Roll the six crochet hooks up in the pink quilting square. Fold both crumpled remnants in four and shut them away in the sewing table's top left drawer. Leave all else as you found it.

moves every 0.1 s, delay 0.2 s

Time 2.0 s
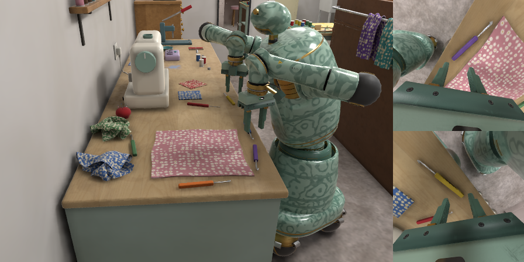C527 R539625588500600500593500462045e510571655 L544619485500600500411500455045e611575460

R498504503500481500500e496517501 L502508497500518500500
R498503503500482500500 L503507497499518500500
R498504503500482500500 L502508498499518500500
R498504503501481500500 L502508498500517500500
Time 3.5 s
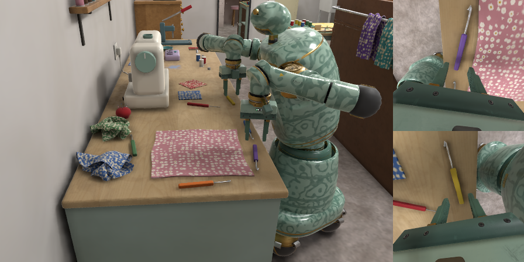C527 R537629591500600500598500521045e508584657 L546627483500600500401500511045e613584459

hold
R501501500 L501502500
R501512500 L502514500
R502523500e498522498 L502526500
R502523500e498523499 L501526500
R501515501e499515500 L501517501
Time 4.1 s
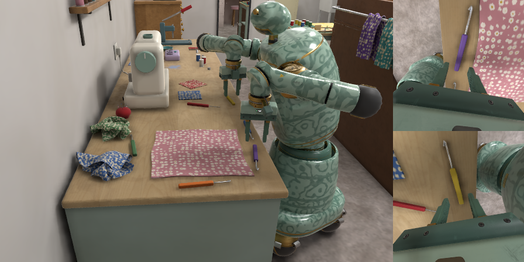C527 R537631591500600500598500521045e508585657 L546630483500600500401500511045e613584459

R500507501 L501508501
hold
hold
R501499500 L501499500
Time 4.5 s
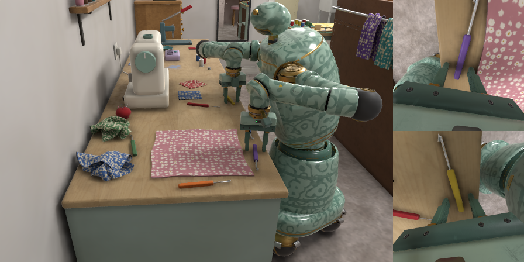C527 R537638591500600500598500521045e507592657 L546638483500600500401500511045e614586459

R501499500500500500494 L501499500500500500494
hold
L500500500500500500494
R500500500500500501494
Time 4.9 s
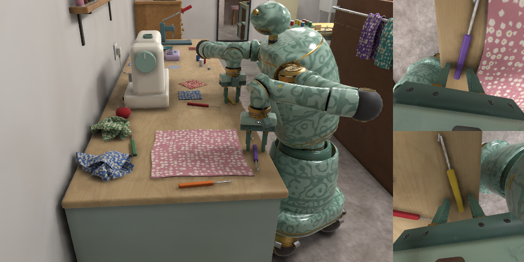C527 R537638591500600500598500521039e507592657 L546638483500600500401500511039e614586459

L501499500500500500494
R501499500500500500494 L501499500
L501499500500500500494
R500500500500500500494
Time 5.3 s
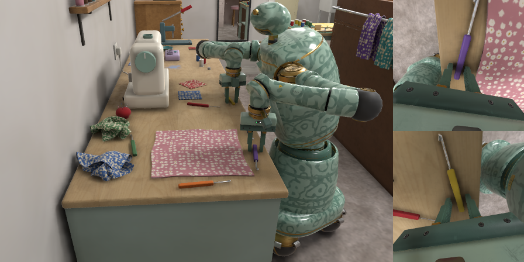C527 R537638591500600500598500521027e507592656 L546638483500600500401500511027e614586459

R500500501 L500500500500500500494
R501500501500500500494
R501499500 L500499501500500500495
R501499500500500500495
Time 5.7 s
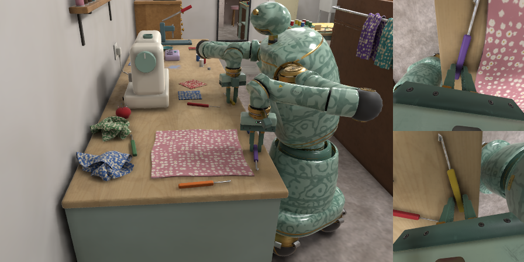C527 R537638591500600500598500521021e507592657 L546638483500600500401500511015e614586459

L501499500500500501496
L501500500
L501500500500500500496
R500500500500500500496 L500500500500500500504
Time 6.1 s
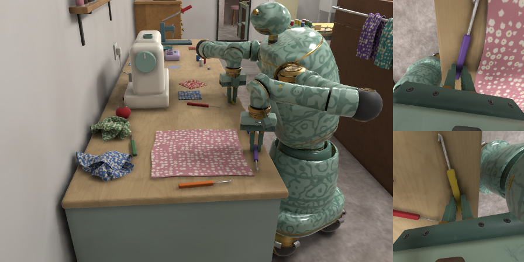C527 R537638591500600500598500521013e507592657 L546638483500600500401500511013e614586459

R500500500500500500504 L500499500
hold
hold
R498484501 L498486500
R494470502 L494473500
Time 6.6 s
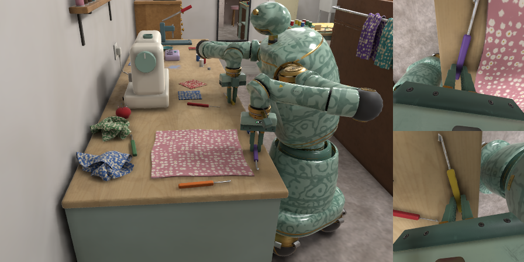C527 R537638591500600500598500521013e507592657 L546638483500600500401500511013e615586459

R487467504e503477510 L488469500e481495494
R479472506e503485513 L482472500500500499500
R472477508 L476475500
R473480508 L476480500
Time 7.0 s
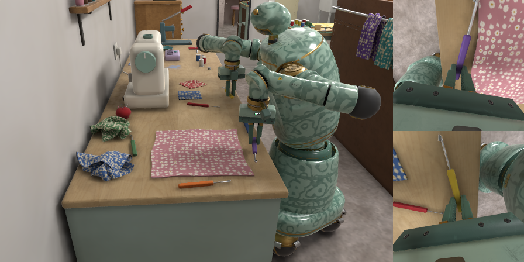C527 R535629592500600500598500521013e508585659 L544629483500600500401499511013e611584458

R483488506 L484488501
R494495502
L500498500
hold
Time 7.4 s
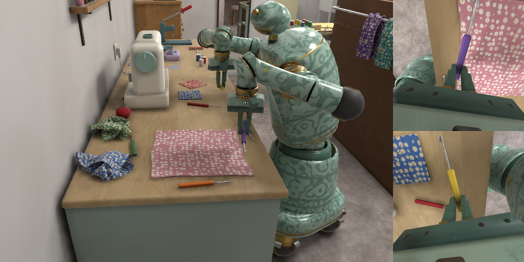C527 R524621594500600500598500521013e509581664 L535621483501600501401501511013e599584455

hold
hold
B500504500
B500510501
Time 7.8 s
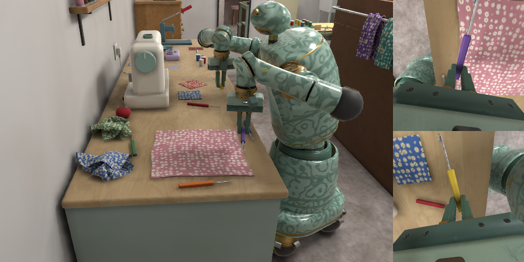C527 R524621594500600500598500521013e509580664 L535621483500600500401500511013e599584455

B499518502
B499526503
B499534503
B499540503
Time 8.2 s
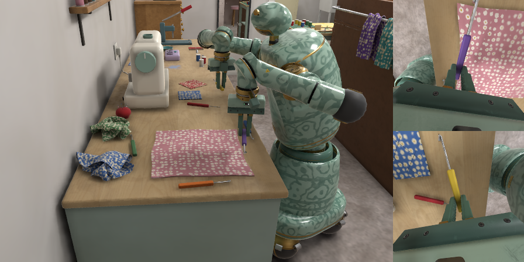C527 R524621589500600500598500522013e509581660 L535621477500600500401500511013e599584451

B498545504
B498551504
B498555505
L500500500 B498559505
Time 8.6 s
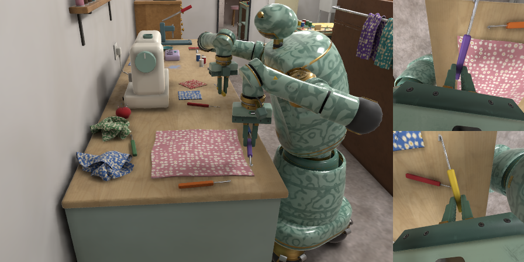C527 R525621573500600500597500523013e509581643 L537621462500600500400500510013e601584435

B498562506
B497564506
B497565506
B498563505
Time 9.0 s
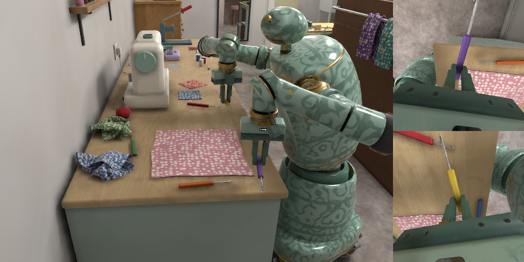C527 R527621544500600500597500524013e509581617 L540621433500600500400500508013e605584410

B498563505
B498560506
B498556505
B498553505
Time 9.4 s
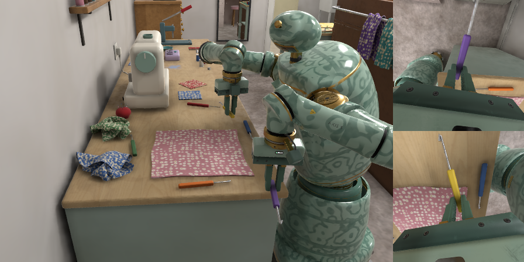C527 R529621516500600500597500526013e510581588 L544621405500600501400500506013e609584383

B498548504
B498543504
B499535503
B499529502
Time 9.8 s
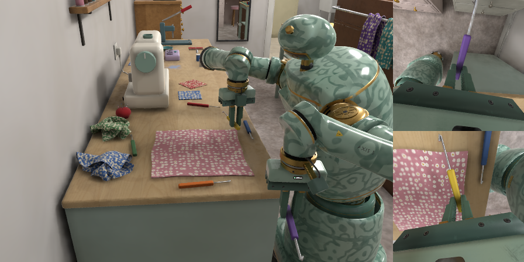C527 R530621495500600500596500527013e511581564 L547621385500600501400500505013e613584361

B499521502
B499513502
hold
hold
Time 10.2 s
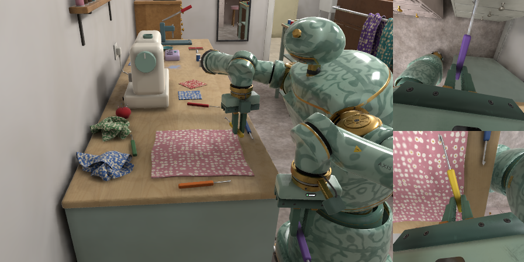C527 R532621482500600500596500528013e512581551 L550621371500600501400500504013e615584348

hold
hold
hold
R483503495500503500500
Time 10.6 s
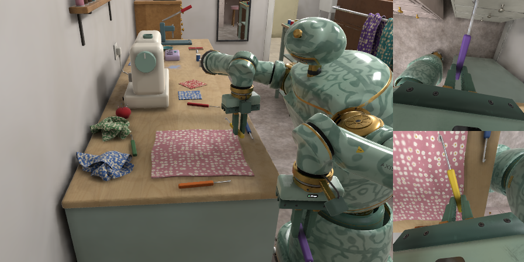C527 R532621481500600500596500528013e512581550 L550621370500600500400500504013e616584347

R466506489500505500500
R457509486500506500500
R457508486500506501500e498514490
R456508487499506501500e498516488
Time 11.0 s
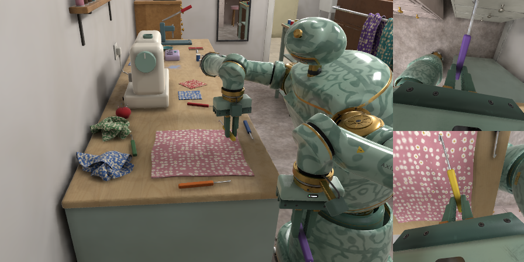C527 R523623478501600501597499524013e512582549 L550621370500600500400500504013e616584347

R456508487499506501500e498515486
R457508487500506501500e499513483
R457508486500507501500
R457508486499507502500
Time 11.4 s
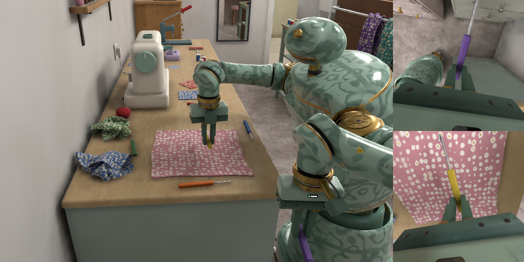C527 R505626472501600500599499515013e511588544 L550621370500600500400500504013e616584347

R460508487499506502500
R474505492
R491501497500501501500
hold
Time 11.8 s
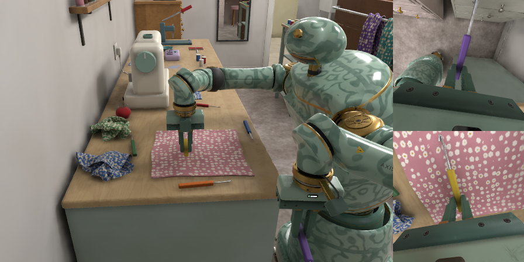C527 R488630467501600500600499506013e511592534 L550621370500600500400500504013e616584347

hold
hold
hold
R499510498
R498521496
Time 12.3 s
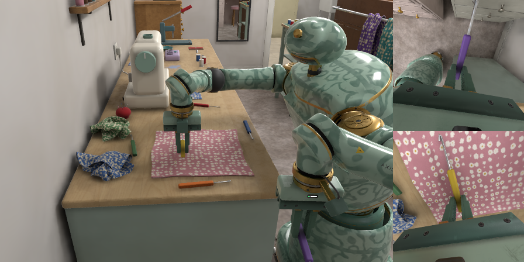C527 R487630466500600500600500506013e511592533 L550621370500600501400500504013e616584347

R499520496
R500511498
R500503500
R500501501
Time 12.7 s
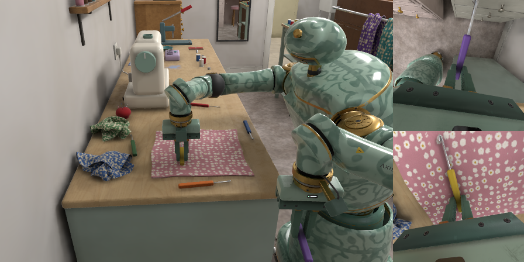C527 R486637465500600500600500506013e512597532 L550621370500600501400500504013e616584347

hold
hold
R501500500500500500511
hold
hold
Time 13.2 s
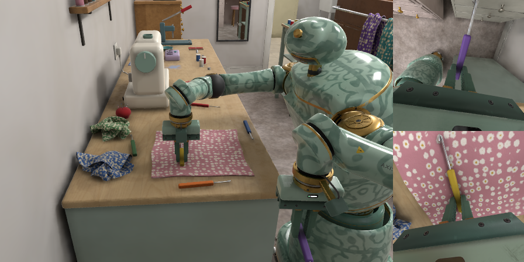C527 R486637465500600500600500506013e512598532 L550621370500600500400500504013e616584347

hold
R501493500
R501485500
R501476500
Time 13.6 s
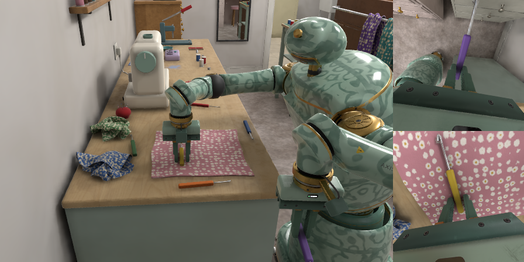C527 R486637465500600500600500506024e512598532 L550621370500600501400500504013e616584347

R500473500
R500481500
R501492500
hold
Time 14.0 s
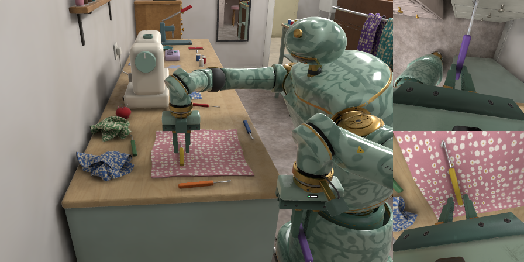C527 R486628465500600500600500506024e512591531 L550621370500600500400500504013e616584347

hold
R505497522500500500521e497503523 L489497517500499500500
R509495540 L478495531500498500500
R506496537 L480496529500498500500
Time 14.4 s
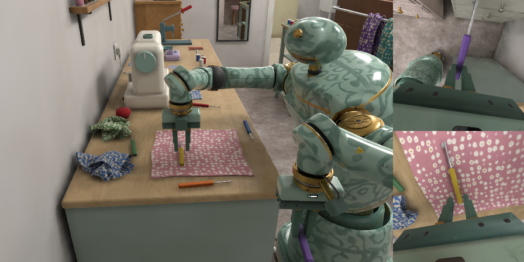C527 R486627465500600500600500506024e512590531 L550621370500600501400500504013e616584347

R504497520 L489498515
R504497510 L495498507500499501500
R503498510 L495498508
R502499511 L494499509500499500500
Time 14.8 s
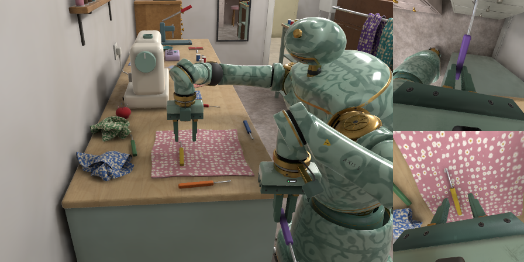C527 R489626478500600500600500506045e511590545 L542620380500600501400500502013e601589345

R503498510 L495499508
R503498509e499499505 L495498508e488501500
R503498510 L495497508e489497500
R503499511 L494497508499499500500e488495500
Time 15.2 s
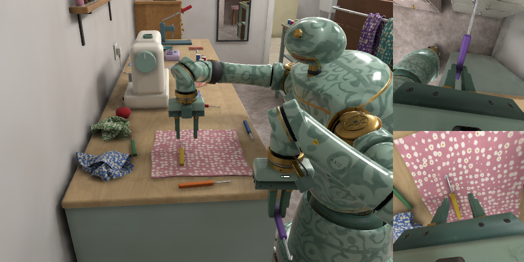C527 R490625482500600500600500506045e511589549 L540619384500600501400500501013e595592344

R503498510 L495498508499499500500e488497500
R504497518 L490498514e481496501
R507495533 L481496526500498501500
R510494548 L473494538500497501500
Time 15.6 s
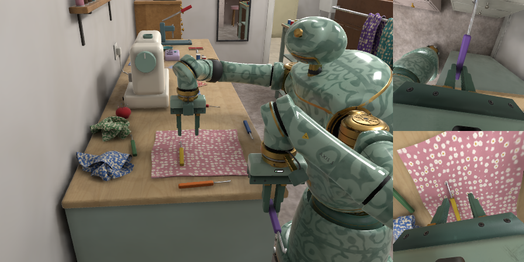C527 R491625486500600500600500506045e512589553 L537619387500600500400500500013e590591345

R511493553 L472494543500497500500e448488515
R510494552 L473495544500497500500e450486519
R509495551500498499500 L475497544e452488523
R507498548500493499500e521499540 L476498546
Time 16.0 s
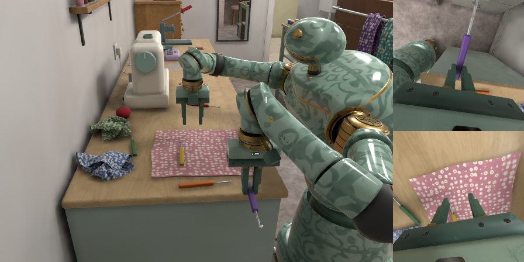C527 R494623505499600500600501506045e515588570 L526617402501600500400501496013e572587349

R504500541501487500500e519501532 L478500547
R502499536501483500500e518503527 L480500547
R501500534500481499500e518502525 L481501548
R501502534500481500500e520500525 L481501548
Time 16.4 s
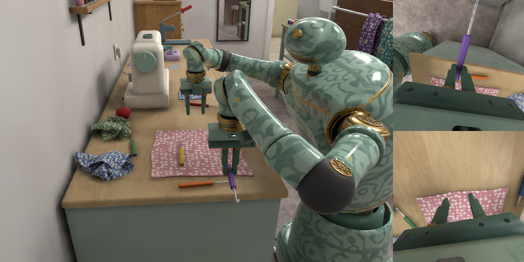C527 R496622524499600500598501519045e524589586 L516617421501600499400501495013e552583360

R500502534501481500500e520500523 L481501548501500501500
R500501535501481500500 L481501548
R500502535500481500500 L481501548
R499503535500481500500e520505519 L480501549
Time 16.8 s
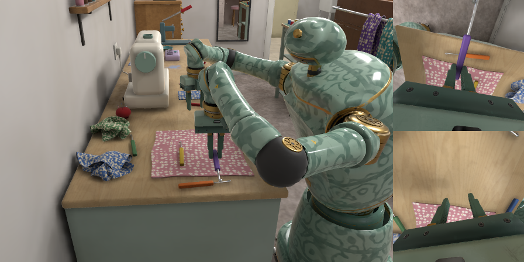C527 R496623538500600500589500545045e532589596 L508617441501600499400501494013e537580376

R499502534501481500500e519502517 L481501548
R500501534501480500500 L481501548
R500502534500481500500 L481501548
R500502534500481500500e519503513 L481500548
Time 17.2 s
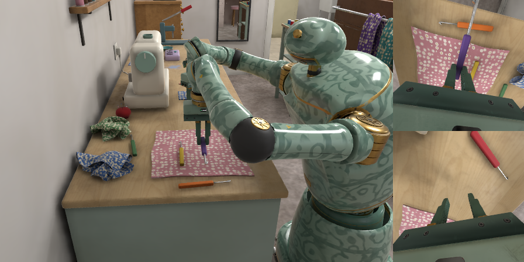C527 R496624551500600500576500565045e540591604 L501618459501600499400501494013e526579394

R500502534500481500500e519501512 L481501548e491507551
R500501534500481500500 L482505548
R500502534501481500500 L486512548
R499505533501482501500 L490520546
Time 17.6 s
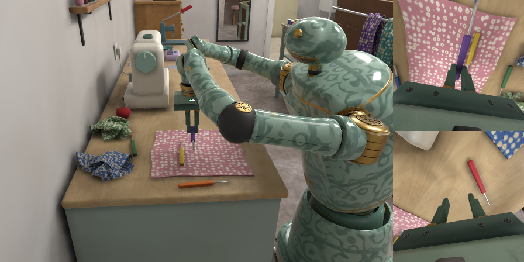C527 R495625567500600499552500585045e548593610 L492618481501600499400501494013e521580415

R500511529500484501500 L494527543
R500512521500488500500 L497526533502500501500
R500507510 L499515517
R501501502 L500504504
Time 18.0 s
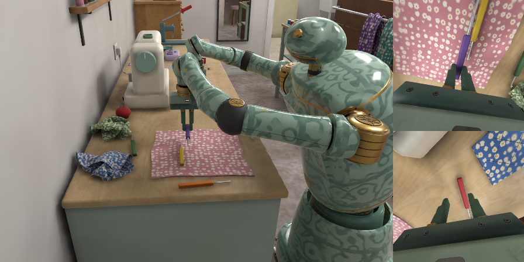C527 R495628578500600500532501595045e555596613 L488626497501600499400501494013e521585436

hold
hold
hold
hold
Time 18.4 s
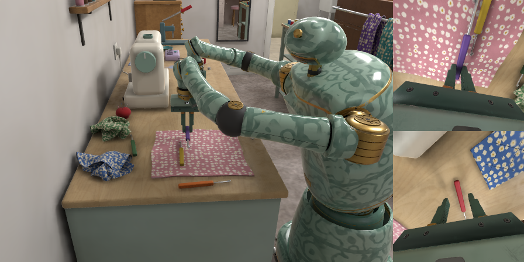C527 R495630581500600500527500596045e556597614 L488630502500600500400500494013e521588439

R500499499
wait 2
R501499499
hold
R501501499 L500500500
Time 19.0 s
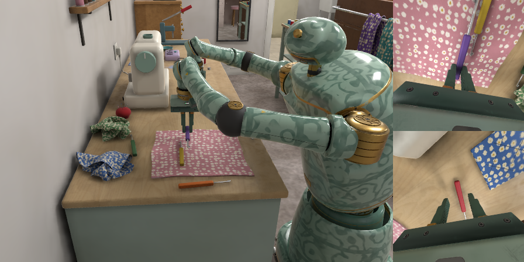C527 R494630581500600500527500596045e556597614 L488630502500600500400500494013e521588439

R499511501 L498509501
R497522502 L496518501
R498522502 L497518501
R500514500 L499511500
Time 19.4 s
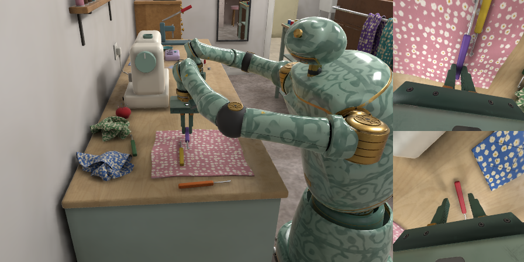C527 R494633581500600500527500596045e556597614 L487633502500600500400500494013e521589440

R501505500 L501504500
hold
R500500500
hold
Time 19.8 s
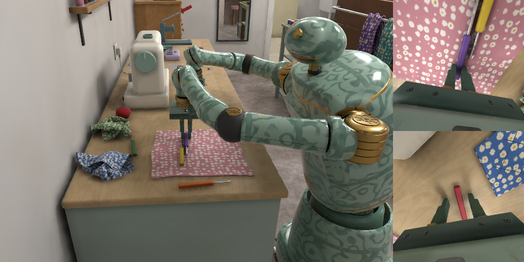C527 R494638581500600500527500596045e557600614 L486637502500600500400500494013e521593440

R501499500500500500494 L501499500500500500510
L500499500500500500509
R501499500500500500494
hold
